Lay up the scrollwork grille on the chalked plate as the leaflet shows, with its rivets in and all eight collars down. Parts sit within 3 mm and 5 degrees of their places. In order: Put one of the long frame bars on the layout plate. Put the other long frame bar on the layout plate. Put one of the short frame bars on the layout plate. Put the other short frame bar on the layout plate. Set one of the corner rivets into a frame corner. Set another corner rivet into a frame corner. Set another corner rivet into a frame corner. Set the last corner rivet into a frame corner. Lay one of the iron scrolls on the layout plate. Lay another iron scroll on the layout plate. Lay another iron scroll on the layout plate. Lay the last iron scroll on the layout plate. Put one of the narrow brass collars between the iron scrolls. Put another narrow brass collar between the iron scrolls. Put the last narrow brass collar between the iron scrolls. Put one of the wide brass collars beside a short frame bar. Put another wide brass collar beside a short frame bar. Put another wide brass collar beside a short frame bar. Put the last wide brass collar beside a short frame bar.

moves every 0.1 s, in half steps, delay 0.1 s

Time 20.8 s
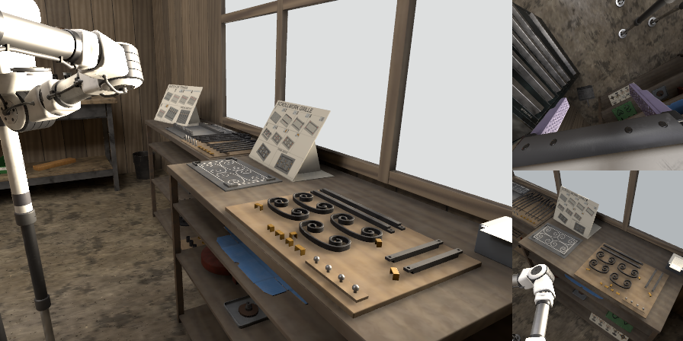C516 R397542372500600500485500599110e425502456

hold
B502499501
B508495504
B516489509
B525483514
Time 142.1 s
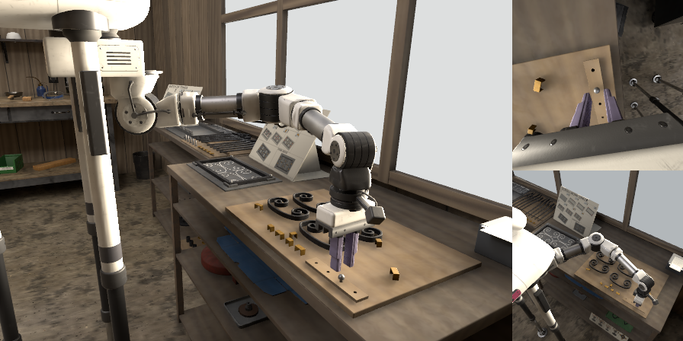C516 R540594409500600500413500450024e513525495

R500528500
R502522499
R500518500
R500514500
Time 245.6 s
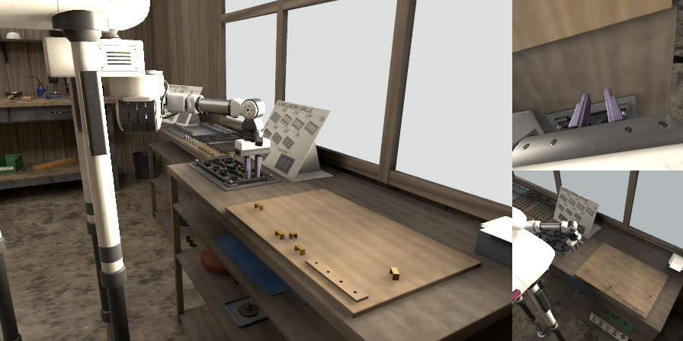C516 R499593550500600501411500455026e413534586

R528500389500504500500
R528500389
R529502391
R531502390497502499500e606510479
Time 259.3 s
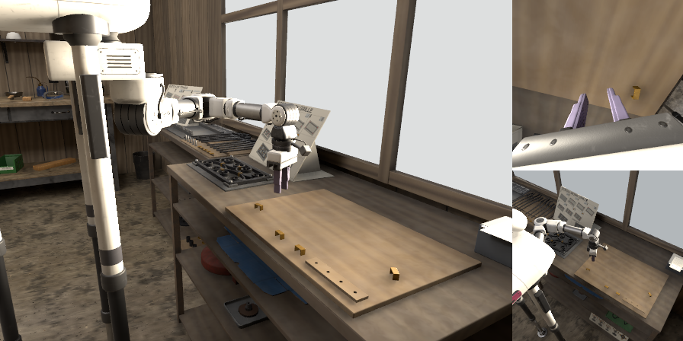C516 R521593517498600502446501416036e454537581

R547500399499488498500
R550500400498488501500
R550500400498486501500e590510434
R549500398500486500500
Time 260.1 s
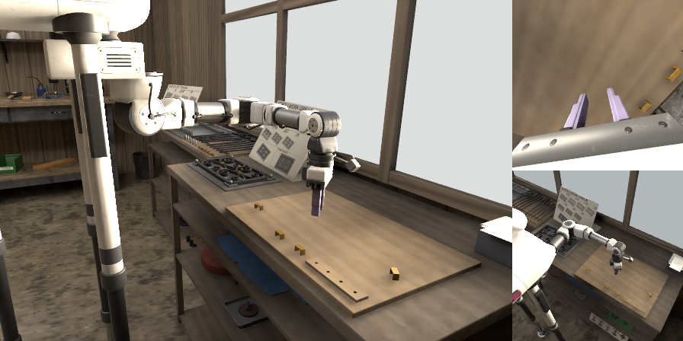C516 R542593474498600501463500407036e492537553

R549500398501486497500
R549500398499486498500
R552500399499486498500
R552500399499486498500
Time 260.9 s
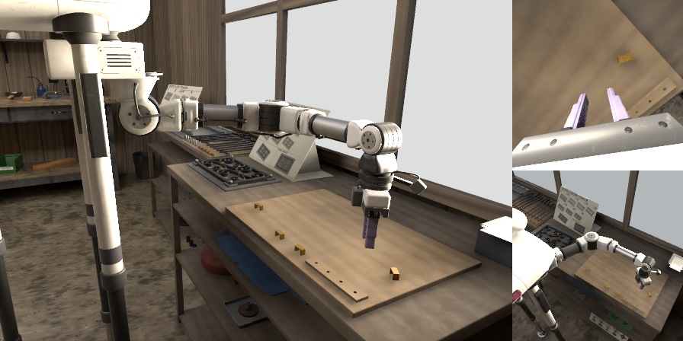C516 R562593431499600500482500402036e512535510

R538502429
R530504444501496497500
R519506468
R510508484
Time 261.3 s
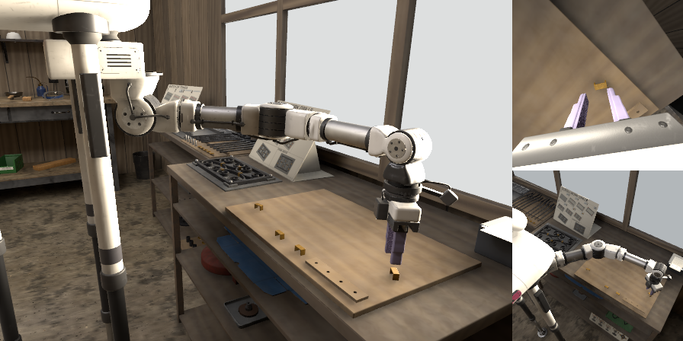C516 R569594417499600501488501401036e513535489

hold
R502504499
hold
hold
hold
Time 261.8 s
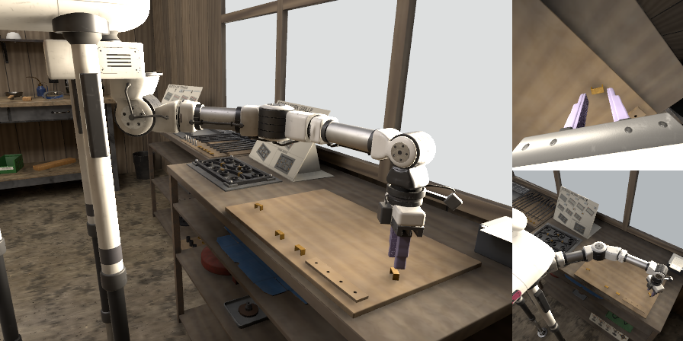C516 R570595416500600501488501401036e512535486

R501512502
R501524502
R501524502
R500516500
R498512501
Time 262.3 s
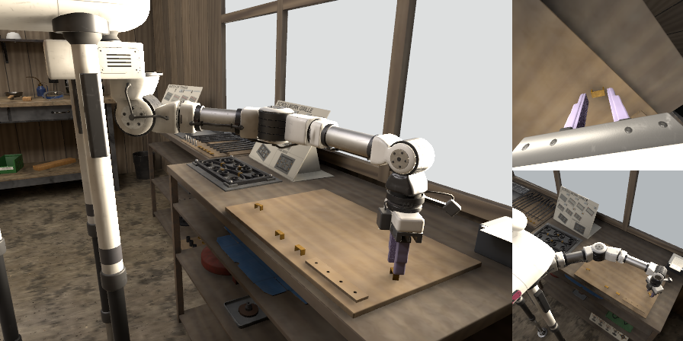C516 R570599416500600501488501401036e512537486

R498512501
R500510500
hold
R500502500
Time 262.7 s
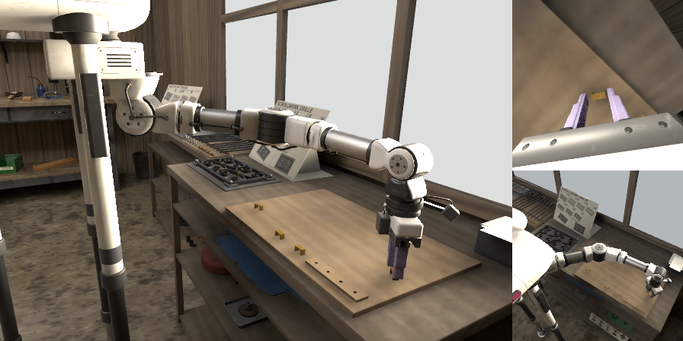C516 R570601416500600501488501401036e512538486

hold
hold
R500500500500500500464
hold
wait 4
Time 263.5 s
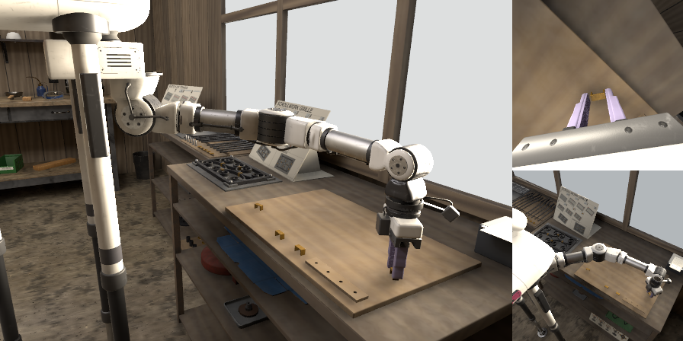C516 R570601416500600501488501401025e512538486

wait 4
R500490500
R500478500
R500462504
R494452514e504482521
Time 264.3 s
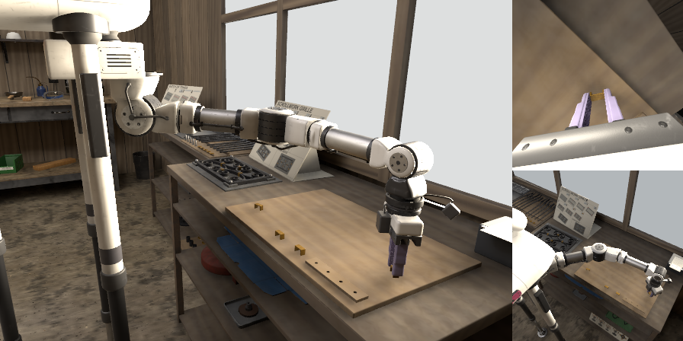C516 R570599416500600501488501401025e512537486

R483454542500496500500e506488555
R471468571501492502500
R464482593499490503500
R459494600499490503500
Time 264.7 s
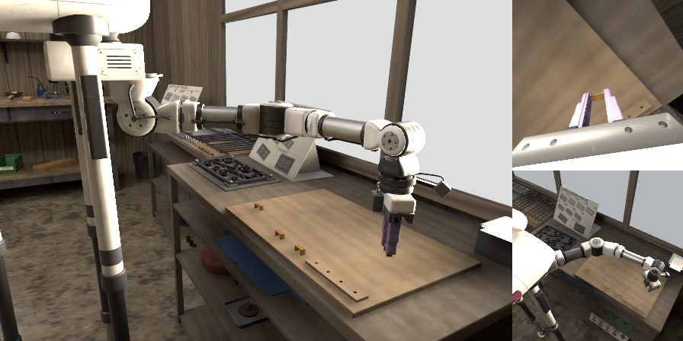C516 R567590425500600501490501400025e513534498

R458498602501488502500
R458500602501488502500
R458500602501488502500
R457500605501488502500
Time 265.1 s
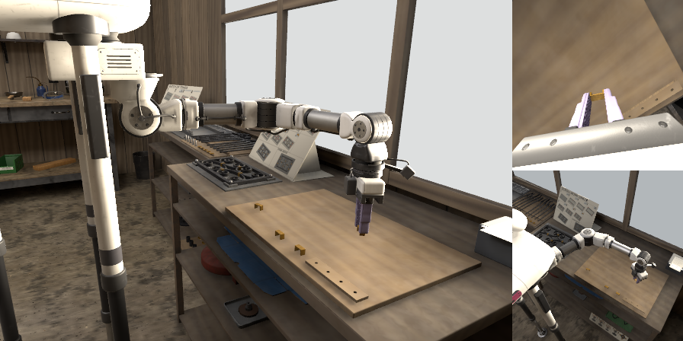C516 R559589446500600501498501400025e509534522

R457500605500488500500
R459500604500488500500
R458500602501488502500e446510587
R458500602501488502500e438510586
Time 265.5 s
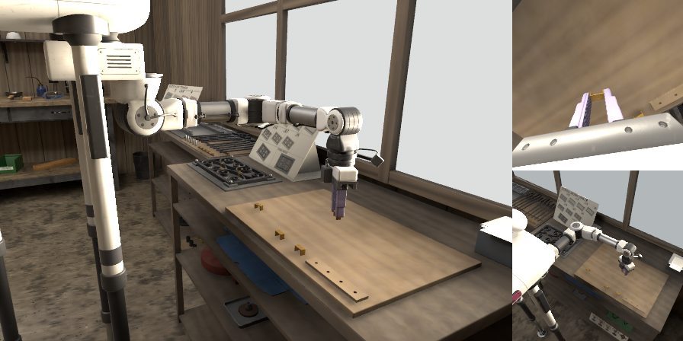C516 R550589468501600501507501400025e499535543

R460502602499490503500
R459502604501490502500
R461498603500488500500
R458500602500488500500
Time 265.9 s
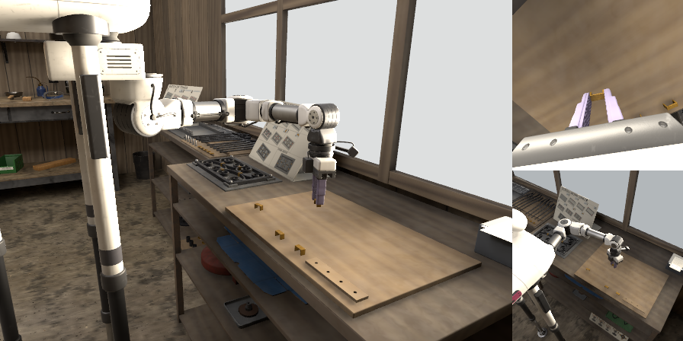C516 R541590489500600501515501401025e485536561

R458500602501488502500
R460500602501488502500
R461500603500488500500e411504550
R461500603500488500500e410508544
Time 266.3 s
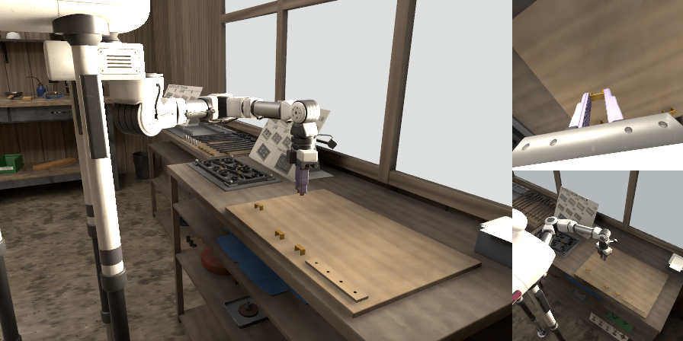C516 R533589511500600501524501403025e468536574

R458500602500488500500e409504538
R458500602501490502500e409500533
R459500604501490502500e414502524
R461498603501488502500
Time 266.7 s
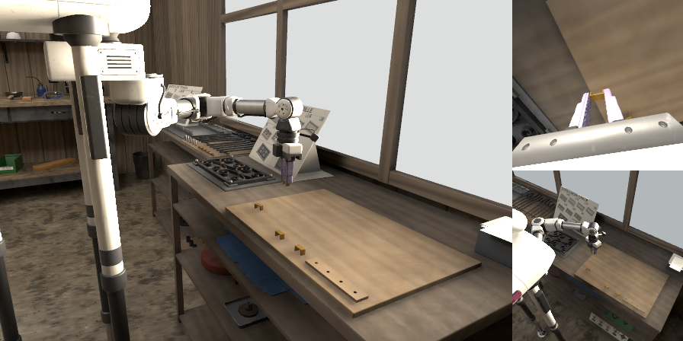C516 R524590533500600500532501405025e448537582

R461500603502488499500
R460504602502488499500
R461500603500488500500
R461500603500488500500
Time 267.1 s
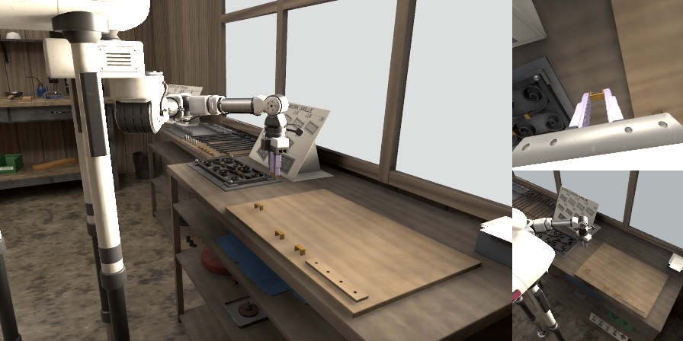C516 R516590555500600501540501408025e430537586

R462506596502490499500e444510500
R466516587503492501500e454512499
R475526565501494502500
R483532542500496500500
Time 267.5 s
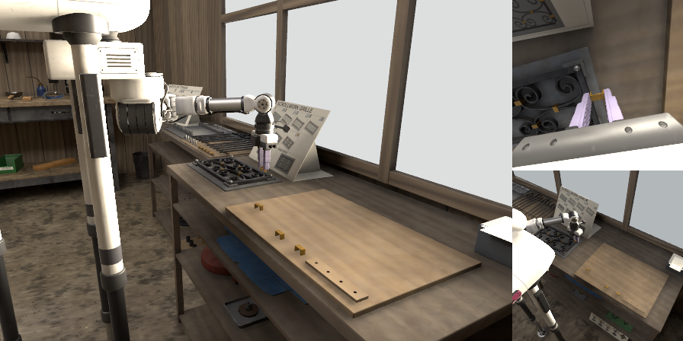C516 R508591575499600501546501411025e418538586

R492530520
R497522508
R501512502
hold
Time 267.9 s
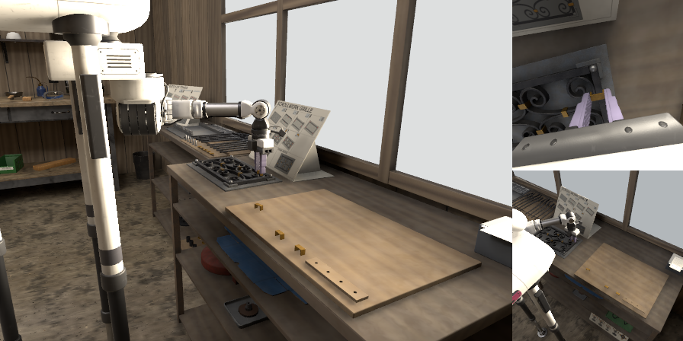C516 R505597581499600501548501412025e415541585

R500502500
hold
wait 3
R500504500
R499508498501500497500
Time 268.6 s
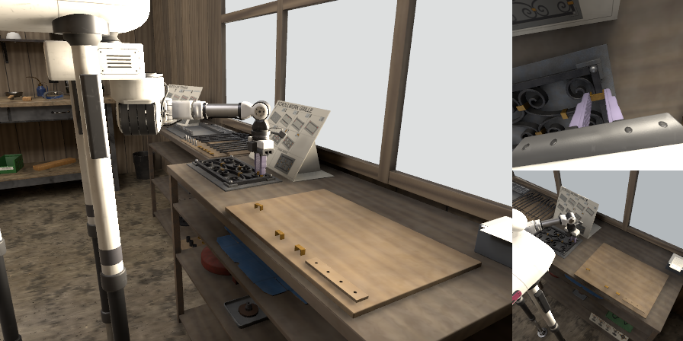C516 R505598581499600501548501412025e415541585

R499510498
R500508500
R502508499
R502510499
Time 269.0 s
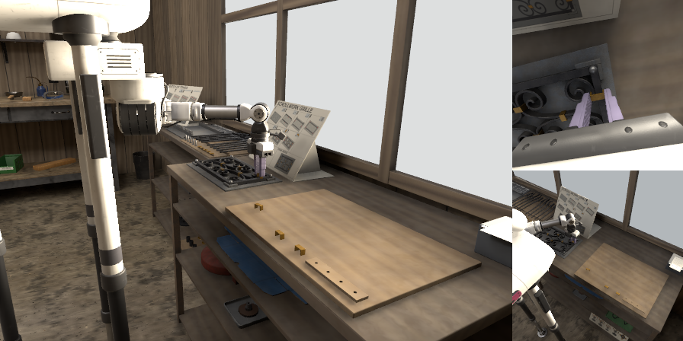C516 R505600581501600501548501412025e414542585

R500508500
R500506500
R500504500
R500504500
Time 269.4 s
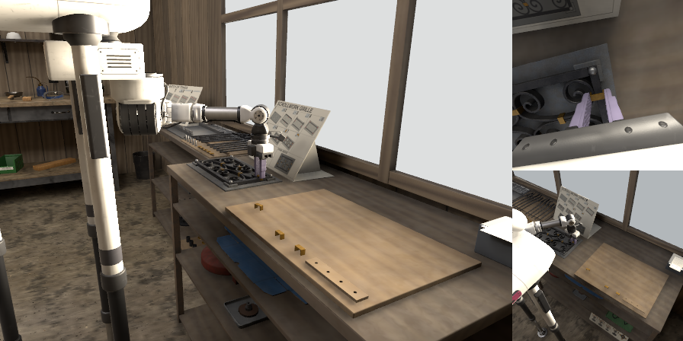C516 R505601581501600501548501412025e414543585

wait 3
R500500500500500500510
R500500500500500500507
hold
hold
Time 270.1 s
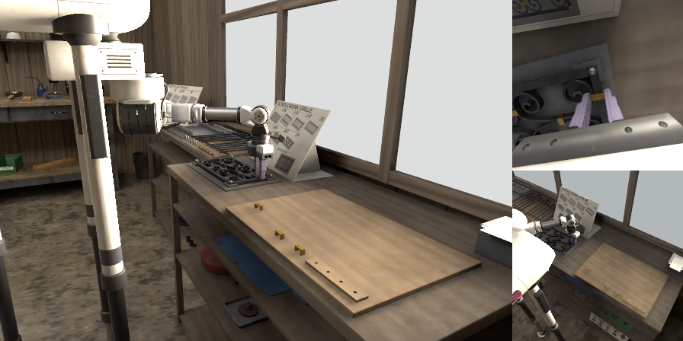C516 R505602581501600501548501412025e414543585

hold
hold
R500498500
R500496500
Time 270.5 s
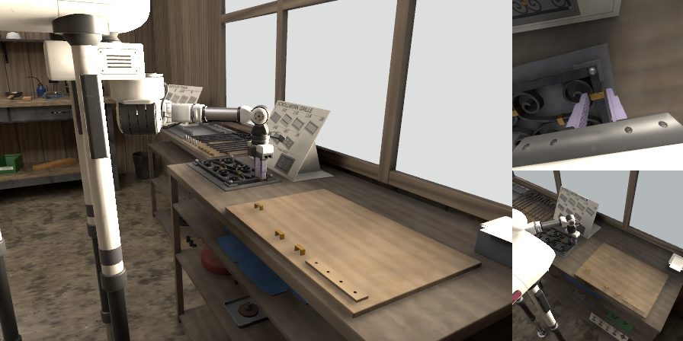C516 R505602581501600501548501412032e414543585

R500494500
hold
hold
hold
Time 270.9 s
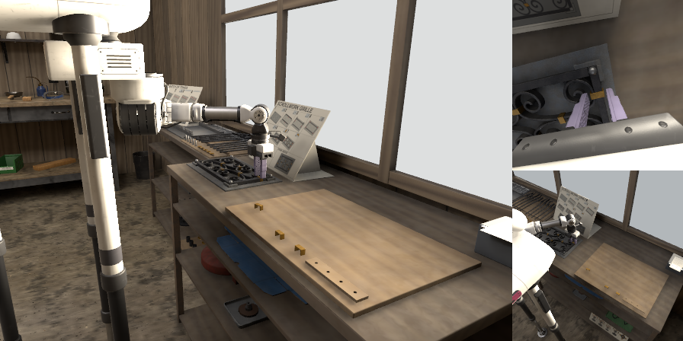C516 R505601581501600501548501412032e414543585

R500490500500500500504
R500480496
R502470479
R507466456
R512474427
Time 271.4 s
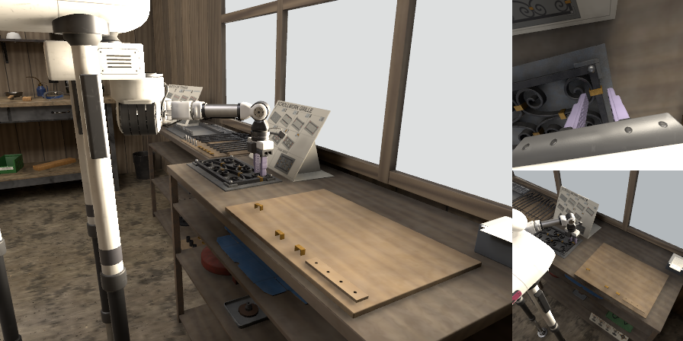C516 R506597579501600501548501412036e414541585

R513486403
R514494392498498501500
R515498389e554506499
R517500388e562508497
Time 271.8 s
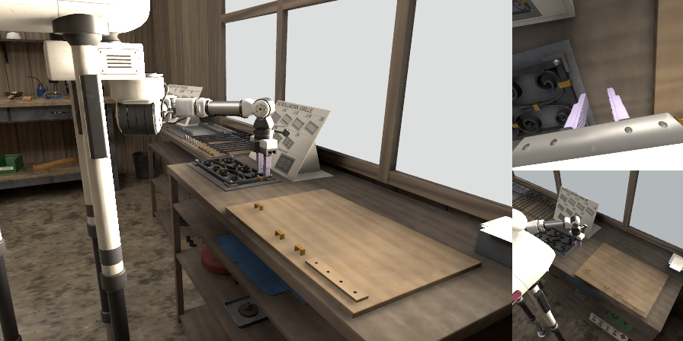C516 R508593560501600501548501413036e421539586

R517502388e567510495
R515500389e572504492
R513500390500498500500e580506486
R515500389
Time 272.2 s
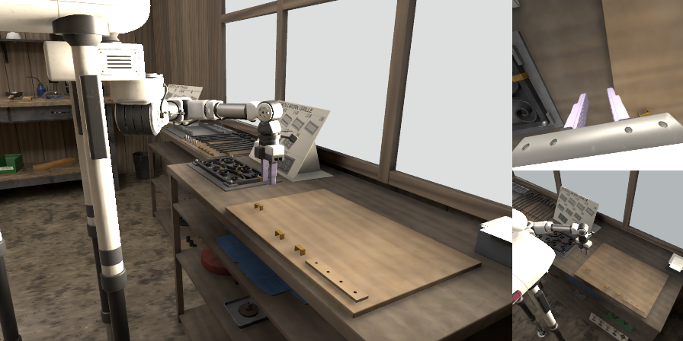C516 R512593537501600501549501413036e434540585

R515500389
R515502389498500501500
R515500389
R515500389498498501500
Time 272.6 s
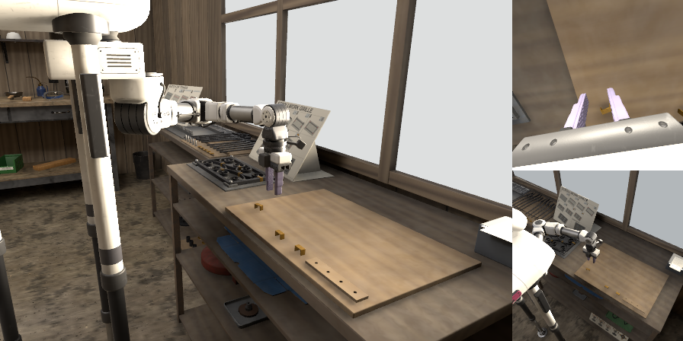C516 R515593514501600502550501413036e453541580

R515500389
R516500391
R516500391
R516500391e588508426
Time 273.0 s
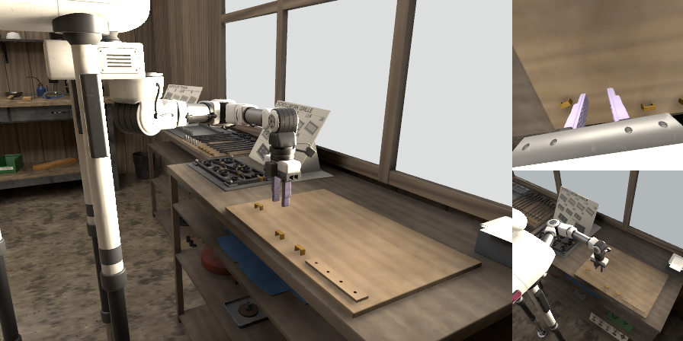C516 R518593490500600501550501414036e474540569

R515500389500498500500
R515502389
R516500391
R515502398
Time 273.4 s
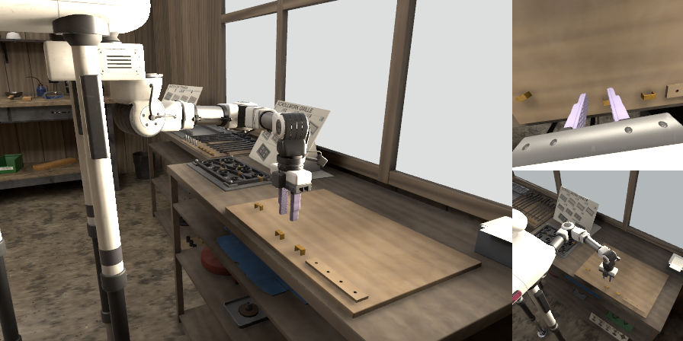C516 R521594467500600502551501414036e493541552

R514502405
R512502422
R509502439
R506504463
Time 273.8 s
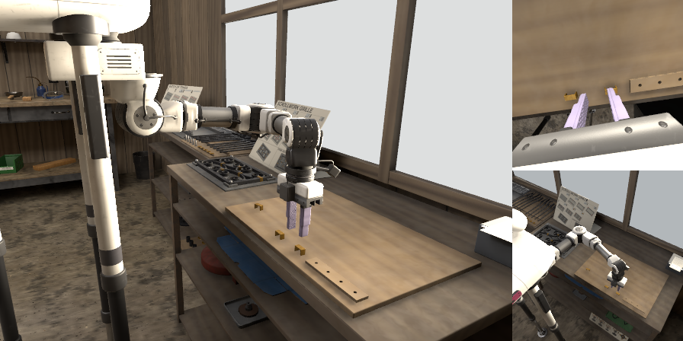C516 R524594447500600501551501414036e504540535

R504508482
R502506495
R499504498
hold
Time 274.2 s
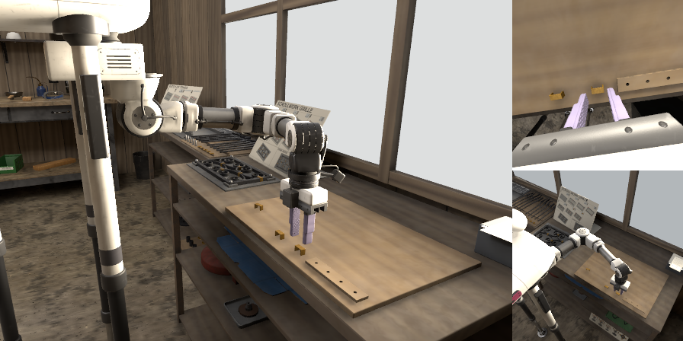C516 R525595442500600501551501414036e506541530

hold
hold
R500512500
R500524500498500501500
R500524500
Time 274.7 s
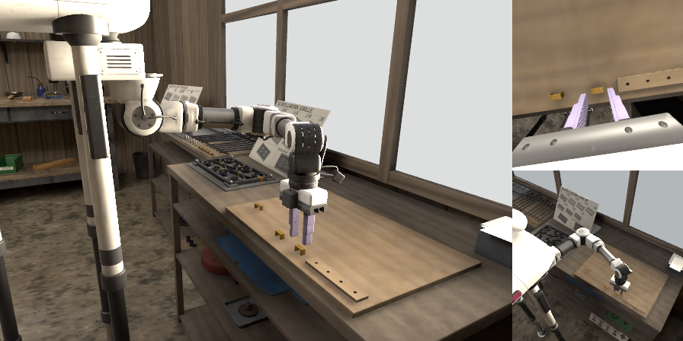C516 R525596441501600501551501414036e506541530

R500514500
R500510500
R500510500
R500510500
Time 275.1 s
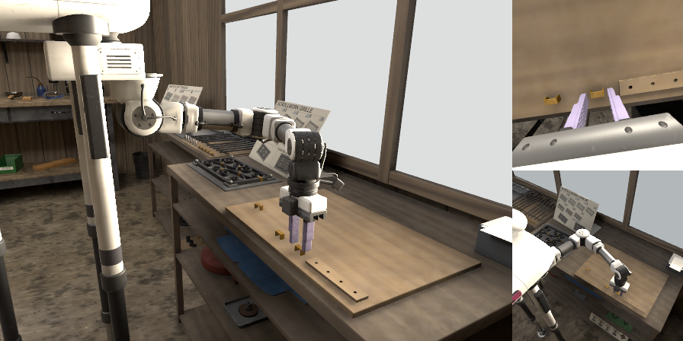C516 R525600441500600500551500414036e505543530

R500506500
hold
hold
R500500500500500500464
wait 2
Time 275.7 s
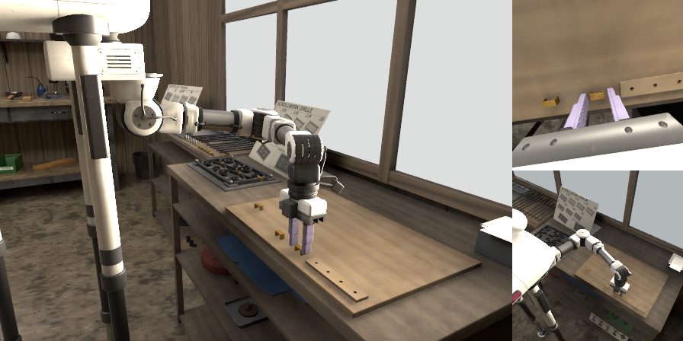C516 R525601441500600500551500414036e505544530

hold
hold
hold
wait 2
R500490500
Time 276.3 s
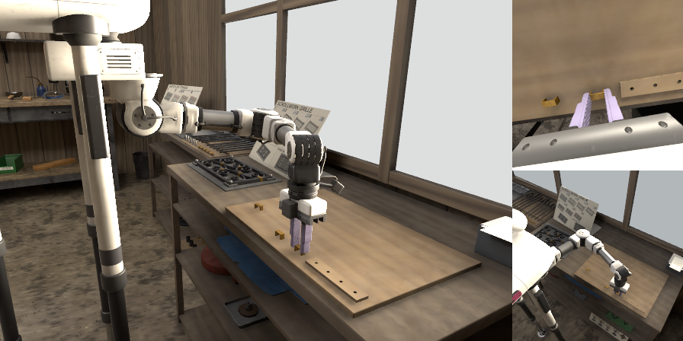C516 R525601441500600500551500414025e505544530

R501478502
R497460508e498490505
R494450519e494484519
R486456548
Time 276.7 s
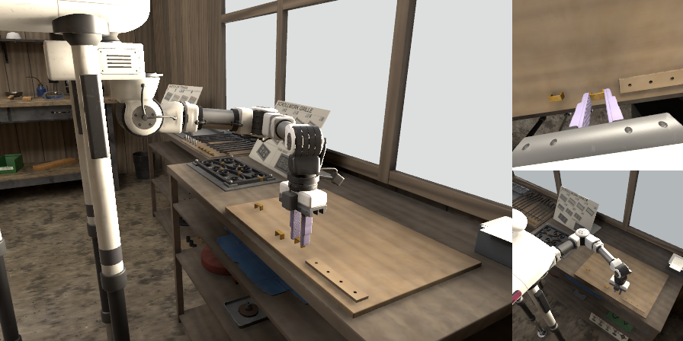C516 R524595442500600500551500414025e505542531

R478470579
R472484598
R469492606
R468498609501502502500
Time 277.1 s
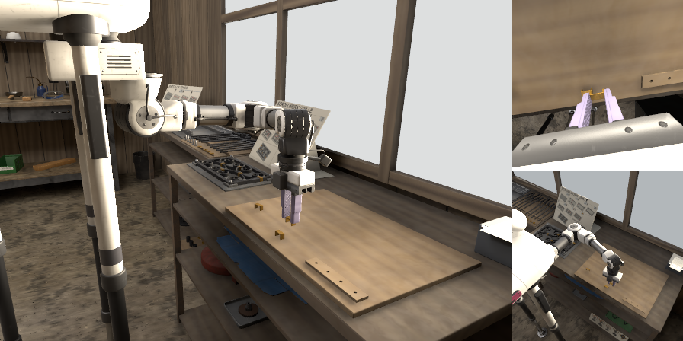C516 R520590459500600500551500414025e498539545

R468500609e418510594
R468500609e411510589
R469500610e402508584
R469500610
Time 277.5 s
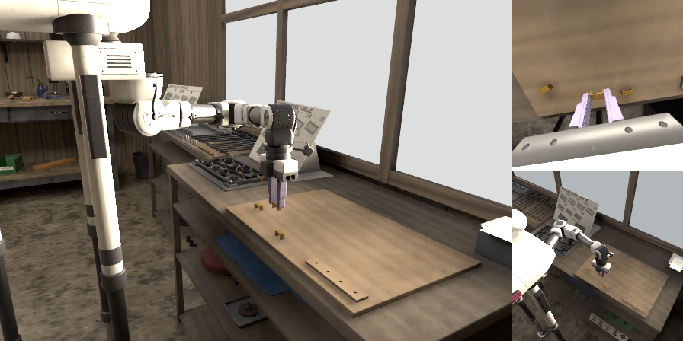C516 R513590482500600500550500414025e481541564

R470498608
R470500608500502500500
R470500608
R468500609e381506539
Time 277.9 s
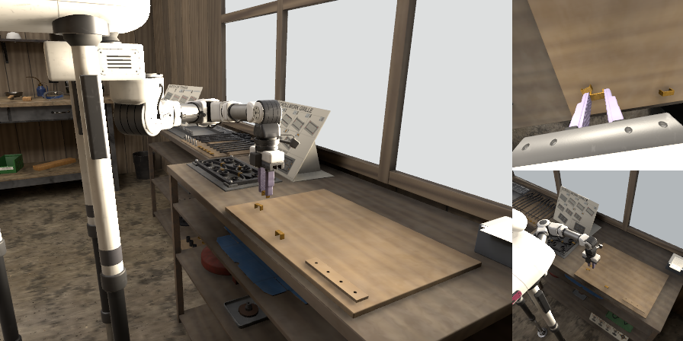C516 R506590506500600500550500413025e458541579

R468500609e382506529
R471500609e385502521
R471500609e391502511
R471500609
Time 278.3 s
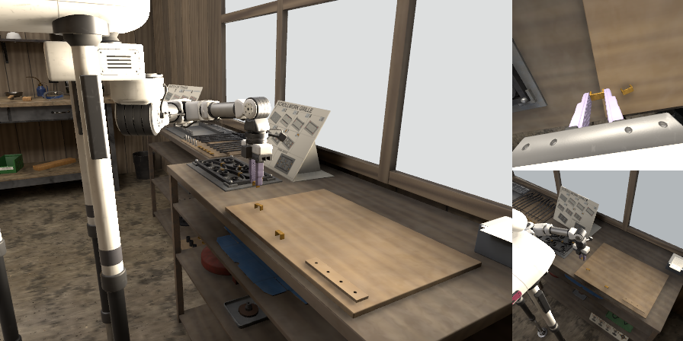C516 R500590529500600500550500413025e433542585

R469500610501502502500
R469500610
R470500608
R472506602502500499500e429504489
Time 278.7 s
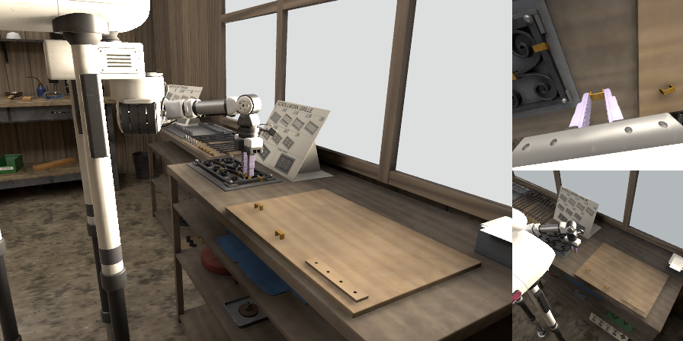C516 R493590552499600500549500413025e412542585

R474516594e444510488
R481526573e463516490
R487534549e476514492
R494530523
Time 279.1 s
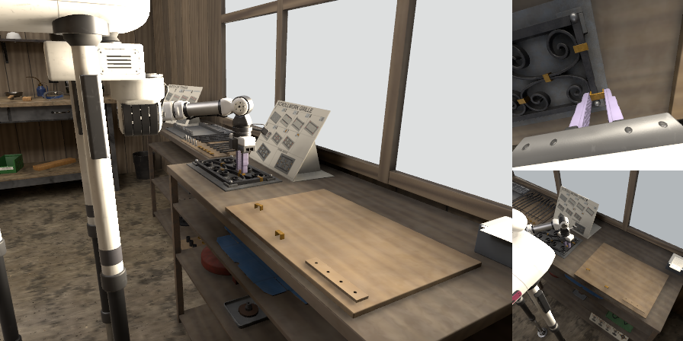C516 R488593569499600500549500413025e400543583

R497522508
R500512500
R500506500
hold
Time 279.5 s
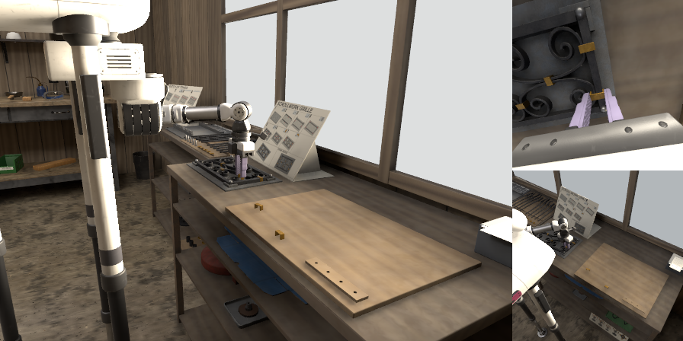C516 R488598571499600500549501413025e398545582

hold
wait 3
R502504499
R502508499498500501500
R502510499
